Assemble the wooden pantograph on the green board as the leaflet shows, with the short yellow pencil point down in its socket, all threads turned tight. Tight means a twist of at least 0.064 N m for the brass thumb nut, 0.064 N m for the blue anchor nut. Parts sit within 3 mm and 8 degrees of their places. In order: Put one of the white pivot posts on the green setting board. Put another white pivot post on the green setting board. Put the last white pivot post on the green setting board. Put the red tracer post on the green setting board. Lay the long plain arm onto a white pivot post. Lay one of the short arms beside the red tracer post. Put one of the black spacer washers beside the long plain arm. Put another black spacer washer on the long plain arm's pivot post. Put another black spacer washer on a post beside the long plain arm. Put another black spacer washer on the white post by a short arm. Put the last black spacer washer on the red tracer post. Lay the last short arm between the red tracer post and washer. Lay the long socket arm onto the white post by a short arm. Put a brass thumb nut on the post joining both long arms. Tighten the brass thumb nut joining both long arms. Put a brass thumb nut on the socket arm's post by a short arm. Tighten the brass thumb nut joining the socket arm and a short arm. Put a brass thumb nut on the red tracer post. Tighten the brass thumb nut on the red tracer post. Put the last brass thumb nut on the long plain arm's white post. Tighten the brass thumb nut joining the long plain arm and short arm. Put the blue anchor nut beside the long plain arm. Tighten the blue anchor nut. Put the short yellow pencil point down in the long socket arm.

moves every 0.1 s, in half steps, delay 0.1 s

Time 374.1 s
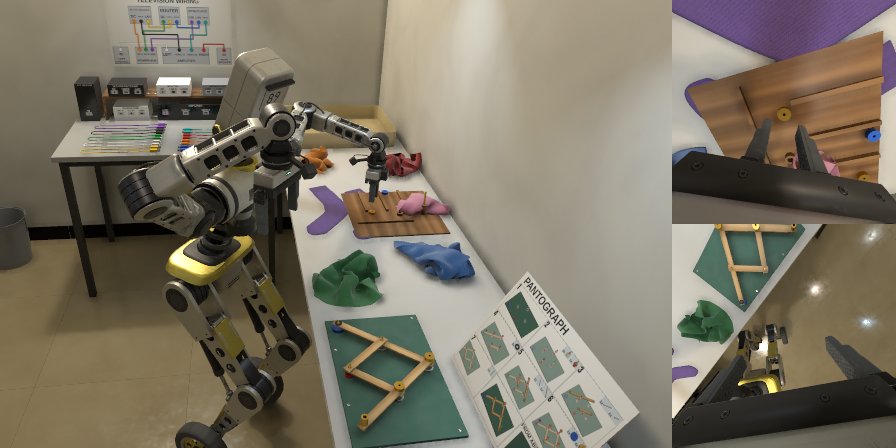C531 R475649501500600500455500410110e414627483 L544737692499600500532500595034e478666715

hold
hold
hold
Re502506507 L500516500e497516501
L500534500
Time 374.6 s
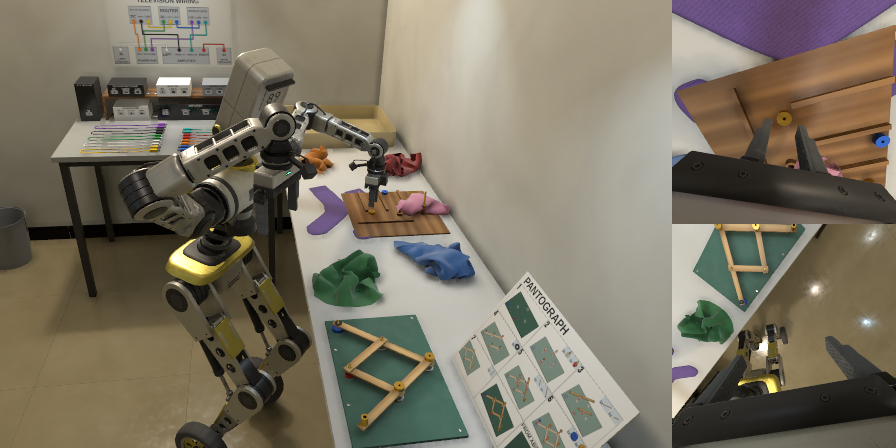C531 R475649501500600500455500410110e414627484 L544740692500600500532500595034e478667715

L500542500
L500536500501500498500
L500524500
L500512500
hold
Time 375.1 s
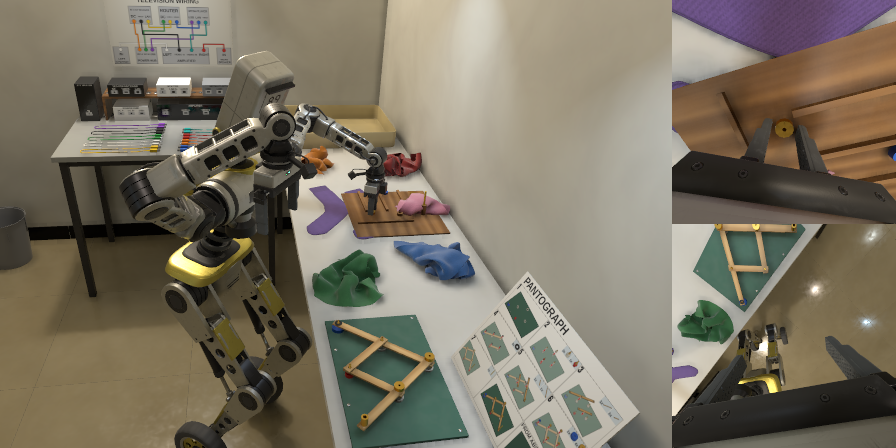C531 R475649501500600500455500410110e414628484 L544748692500600500532500595034e480668715

hold
L500500500500500500467
hold
hold
hold
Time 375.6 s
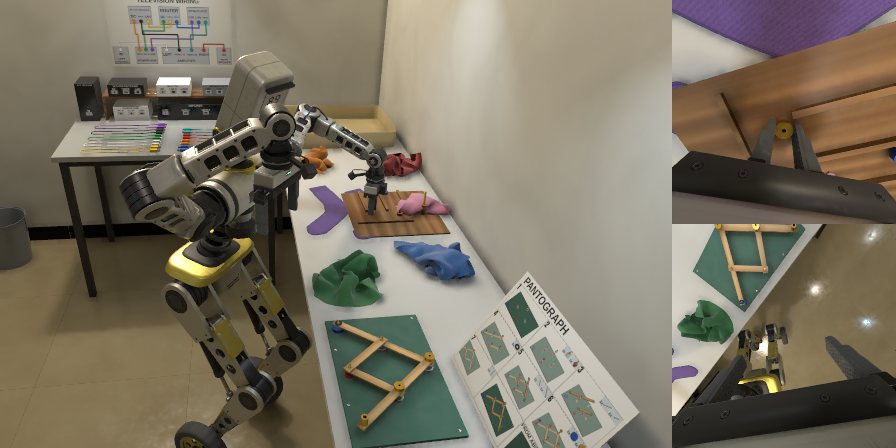C531 R475649501500600500455500410110e414628484 L544748692500600500532500595024e480668715

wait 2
L500478500
L500452500
L500426500
L501410498e484502502
L502402488
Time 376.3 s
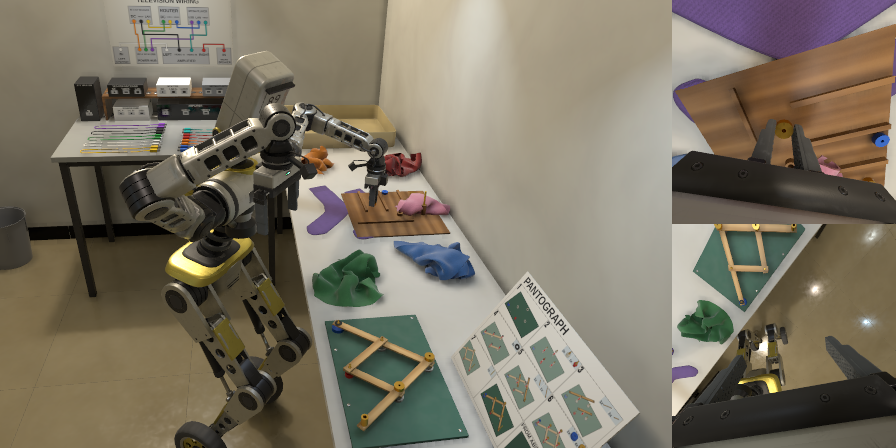C531 R475649501500600500455500410110e414628484 L544734692501600500532500595024e477667715

L507406475500498500500
L516426448499484502500
L523450423499468502500
L527476408500462500500
L528492404500464500500
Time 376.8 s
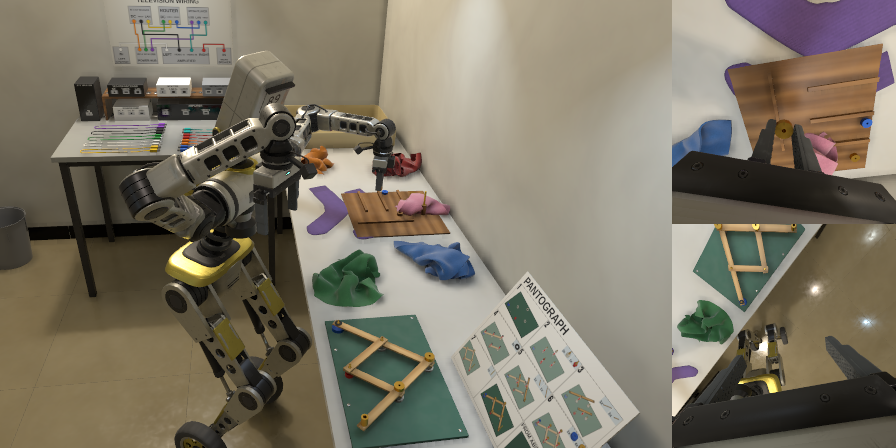C531 R475649501500600500455500410110e414628484 L548717679500600500517500598024e483668714

L529498402500464500500
L530500400498464499500
L530500400498464499500
L529500402500464500500
L529500402500462500500
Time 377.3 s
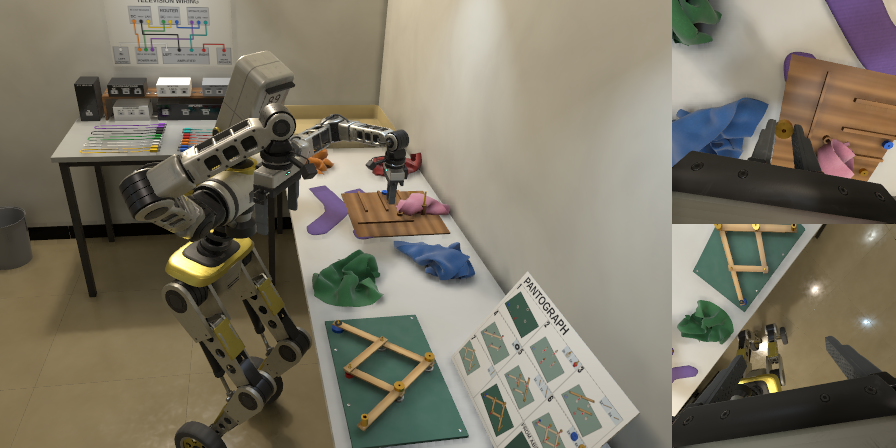C531 R475649501500600500455500410110e414628484 L557716650500600500481500598024e509675703

L529500402500464500500
L529500402498464499500
L527500408498466499500e560510433
L522502427500474500500e545502444
L515500450500482500500
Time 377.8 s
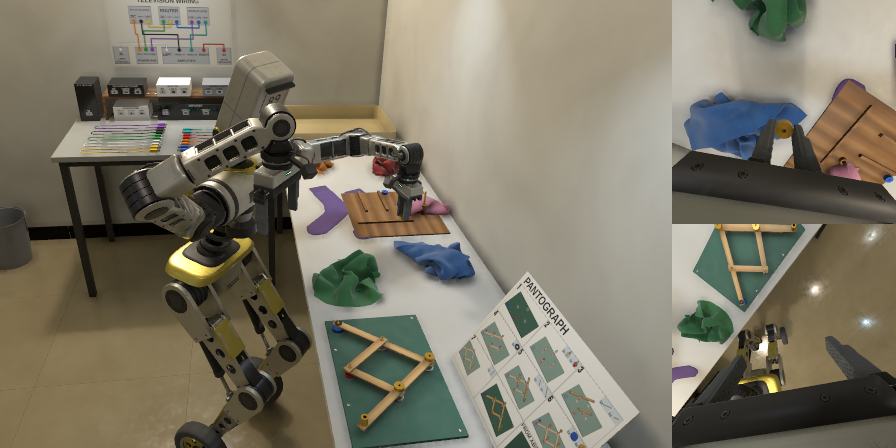C531 R475649501500600500455500410110e414628484 L564716628500600500454500589024e525679689

L507500475500490500500
hold
hold
hold
B500500497
B500500487
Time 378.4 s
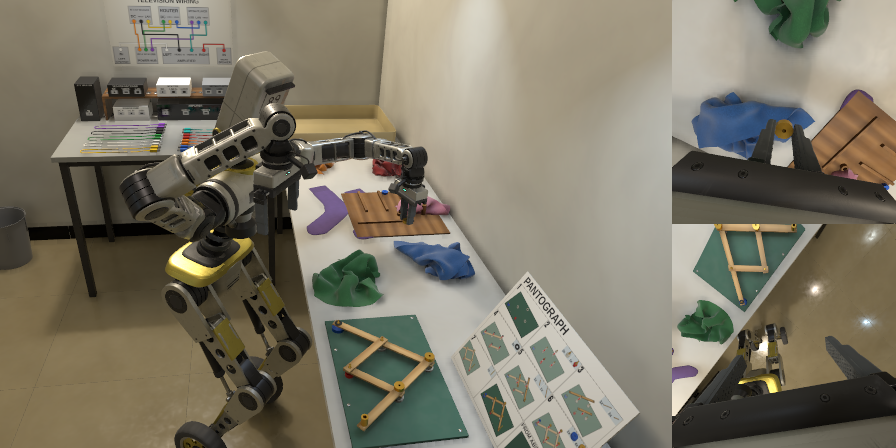C531 R475649501500600500455500410110e413628484 L565716623500600500449500586024e529679683

B500500474
L499500497 B500500460
R498500499 L500500496 B500500448
R498500499 B500500438
B500500431
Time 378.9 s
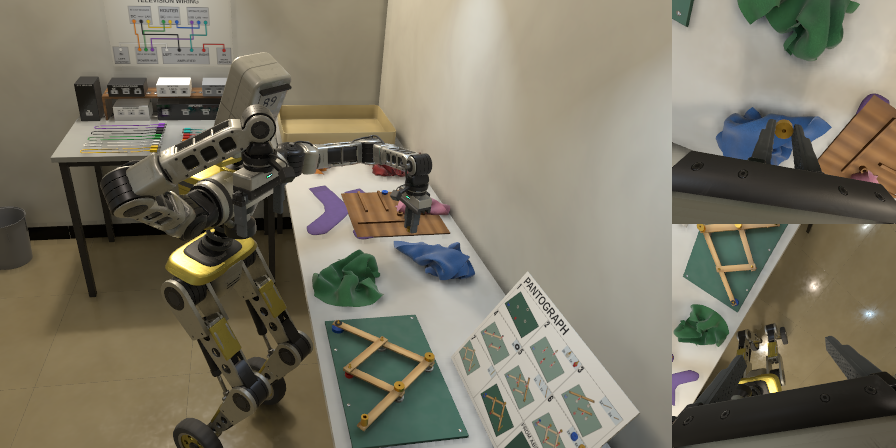C531 R464649496500600500446500416110e401628487 L567717608500600500459500591024e538679671

R498500499 B500500427
B500500424
B500500424
B500500428
B500500434
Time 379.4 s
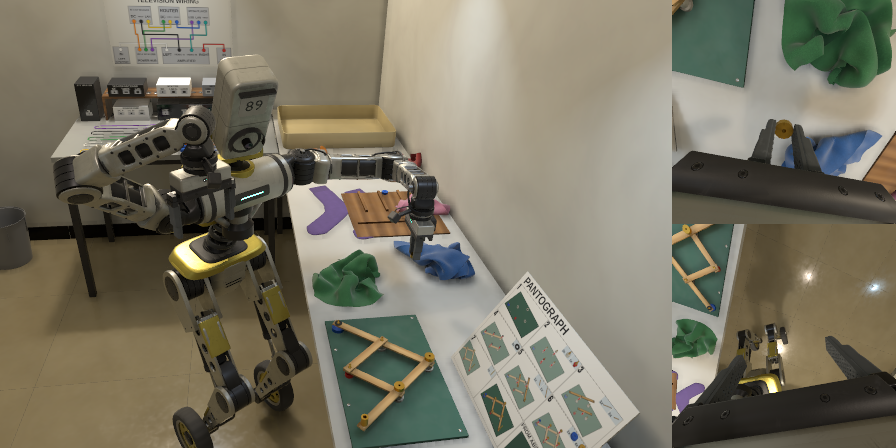C531 R433649491500600500423500436110e367628502 L564717567500600500487500599024e556679633

L500500500498500499500 B500500442
B500500452
B500500465
R502500501 L501500503 B500500478
hold
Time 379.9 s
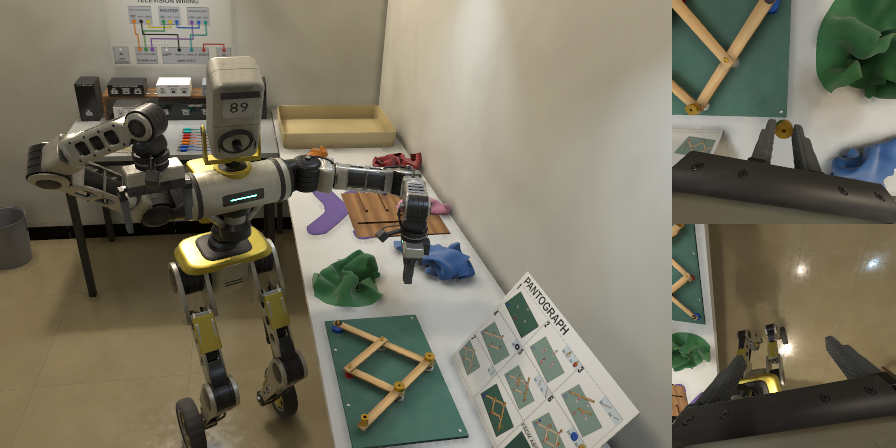C531 R414649492500600500413500450110e354628513 L557716544500600500505500600024e560679614

R503500499 L501500503
hold
hold
hold
L487500482500492500500
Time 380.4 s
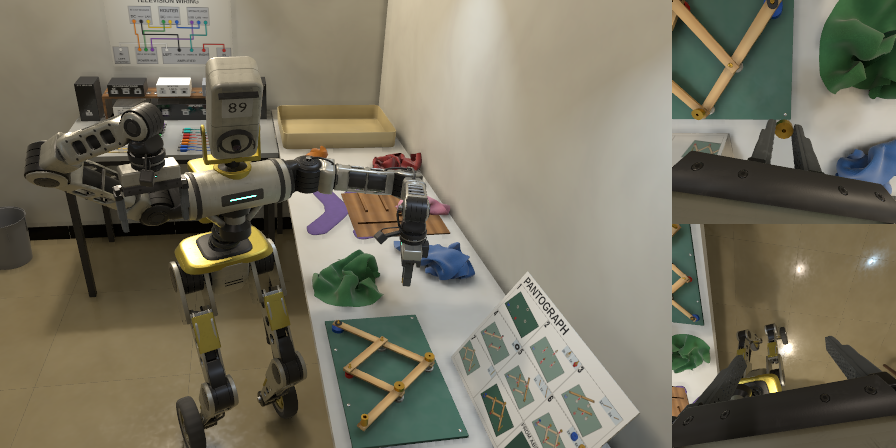C531 R413649493500600500413500451110e353628514 L556717543500600499506501600024e560679613

L472500461500482500500
L457500439500472500500
L448500424500464500500
L441500415500460500500e482492412
L439500414500460500500e477482414
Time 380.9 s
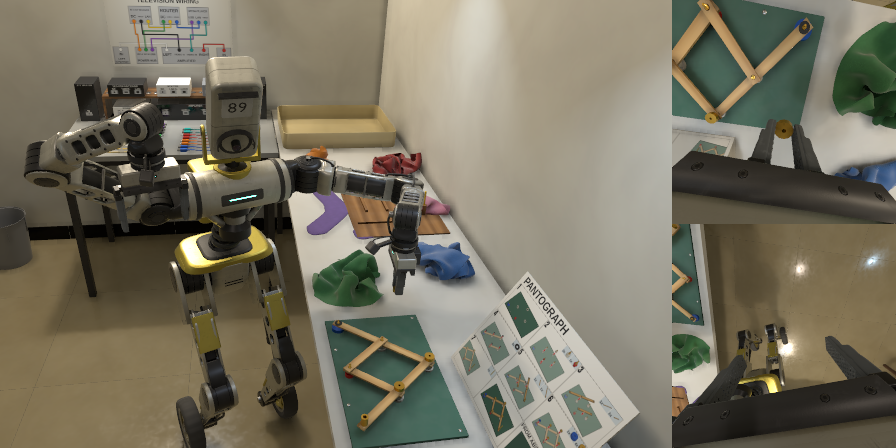C531 R413649493500600500413500451110e353628514 L548717531500600500487500599024e559680600

L441498415500460500500
L441500415498460499500
L441502415498460499500
L441500415500460500500
L441500415500458500500
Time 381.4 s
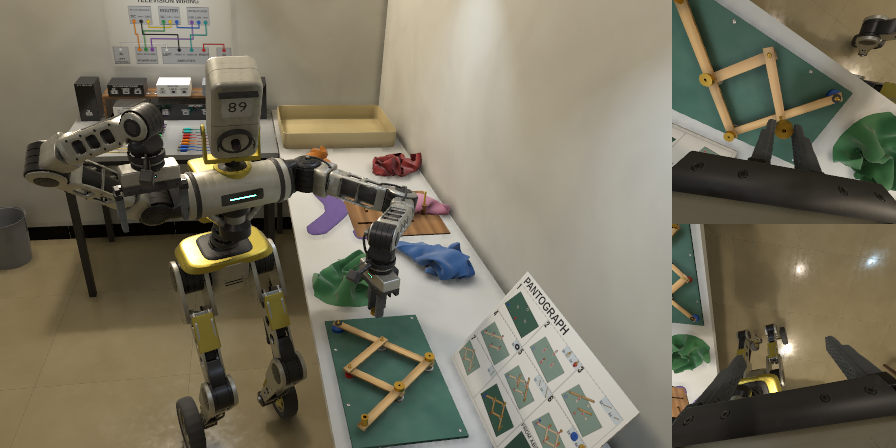C531 R413649493500600500413500451110e353628514 L530717506500600500448500586024e547677571

L444508418498460499500
L455538438498470499500
L472566461498482499500
L489568483
L498550495499498502500
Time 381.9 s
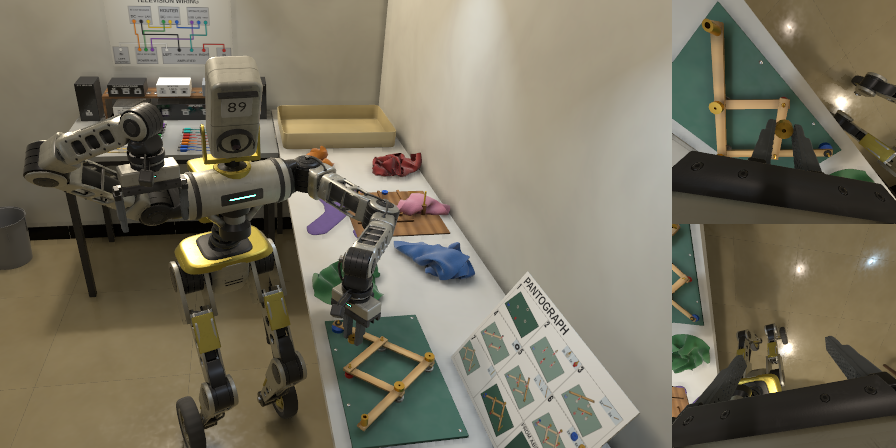C531 R413649493500600500413500451110e353628514 L519724490501600500428500569024e536679559

L500528500
hold
hold
hold
L500502500
L500506500
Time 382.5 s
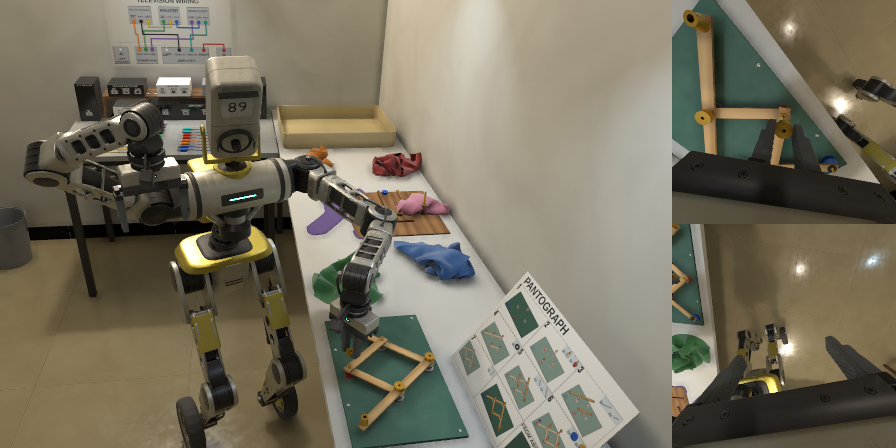C531 R413649493500600500413500451110e353628514 L519731489500600500427500568024e536683559

L500510500
L500512500
L500512500
L500512500
L500512500
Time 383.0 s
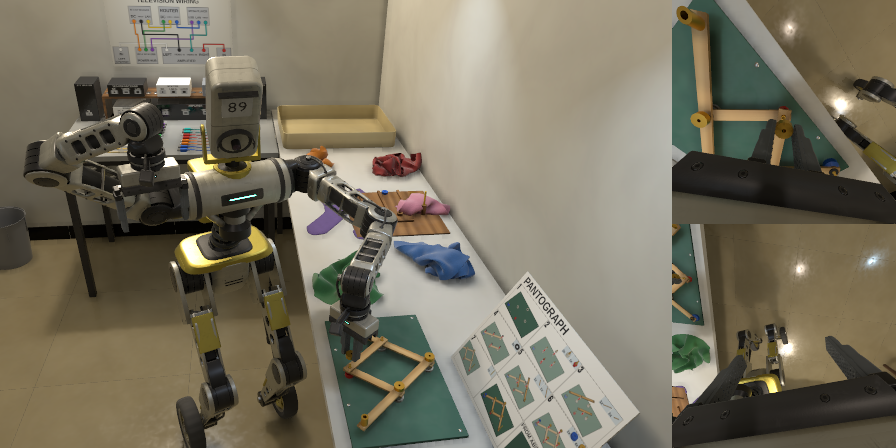C531 R413649493500600500413500451110e353628514 L519733489500600500427500568024e536684559

L500512500
L503510499
L503510499
L500512500
L500512500
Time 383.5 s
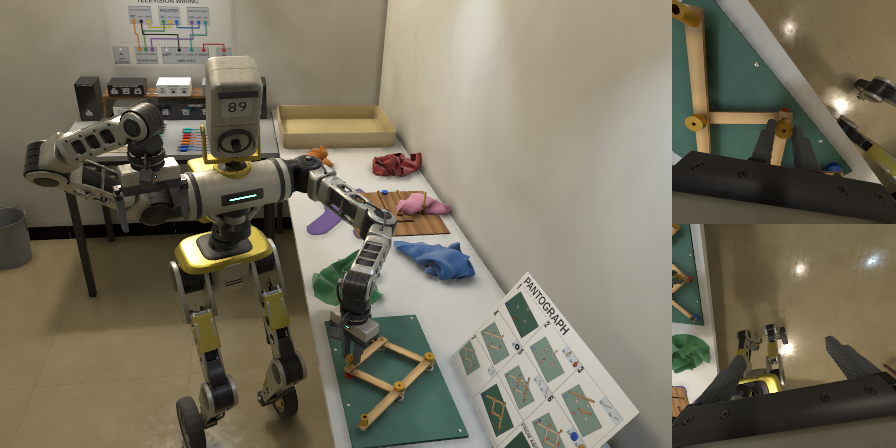C531 R413649493500600500413500451110e353628514 L519737489500600500427500568024e536686559

L500512500
L500512500
L500508500
L500504500
hold
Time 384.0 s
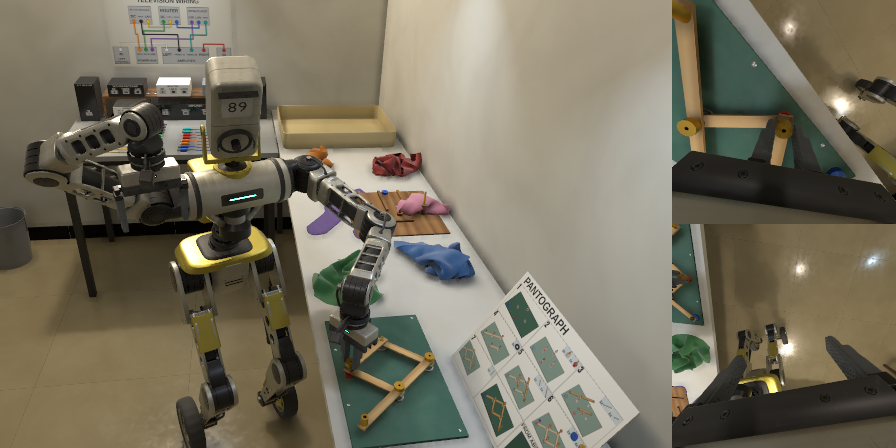C531 R413649493500600500413500451110e353628514 L519739489500600500427500568024e535687559

hold
hold
L500502500
L500506500500508500500
L500506500500548500500
L500506500500590500500
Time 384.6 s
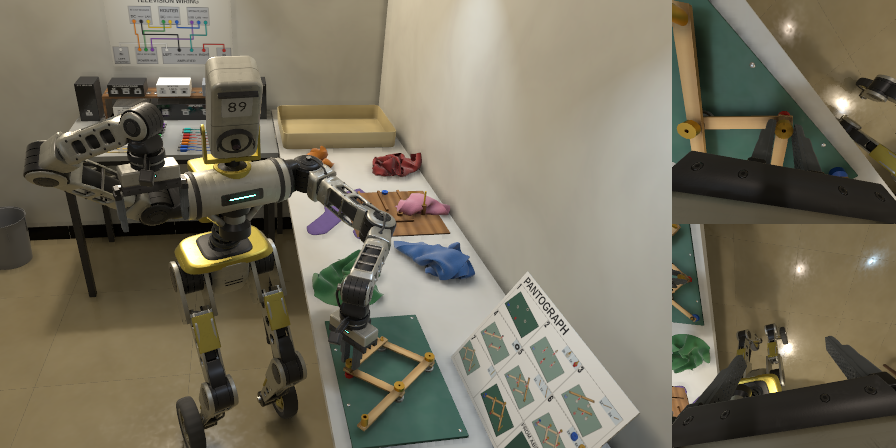C531 R413649493500600500413500451110e353628514 L519740489500600500431500573024e535687559

L500506500500610500500
L499506502500616500500
L500506500500618500500
L502506501500618500500
L502506501500616500500
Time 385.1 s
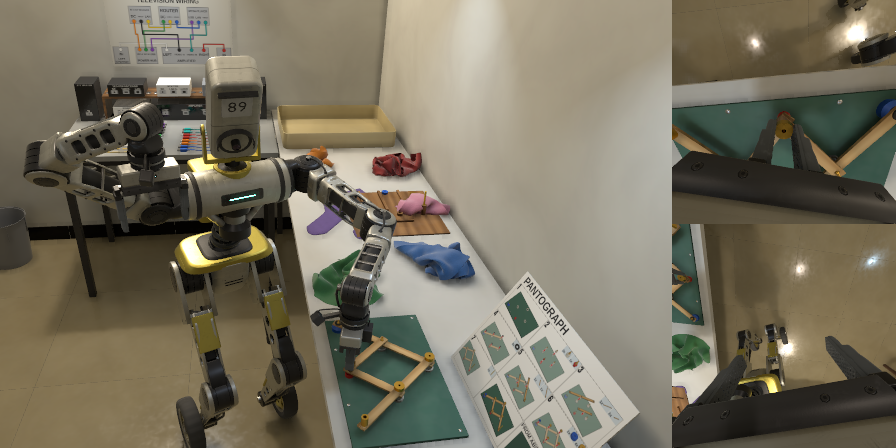C531 R413649493500600500413500451110e353628514 L519740489500600500536500593023e536685559

L502506501500616500500
L500506500500616500500
L500506500500616500500
L500506500500618500500
L500506500500618500500
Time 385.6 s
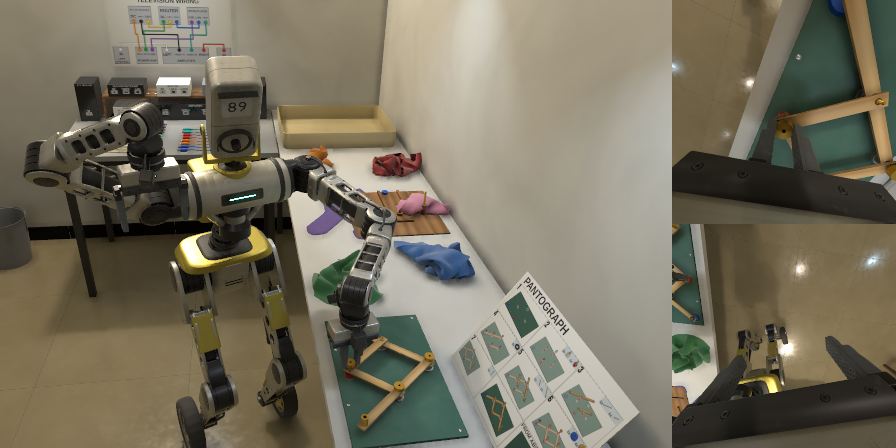C531 R413649493500600500413500451110e353628514 L519740489500600500599500514023e536684559

L500506500500616500500
L500506500500616500500
L500506500499618502500
L500506500499618502500
L500506500500616500500
